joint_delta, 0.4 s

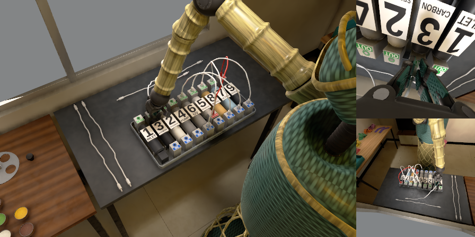R joints 117 1 15 106 -114 -24 134, 754 -131 114, 36 -12 -92, 32 95 0, 12. Torso joints 823. Base. Camera 138 497 1295, 34 -47 -82, -80 -61 2

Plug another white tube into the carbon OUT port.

R489492490486534524472488 T499 B500500500
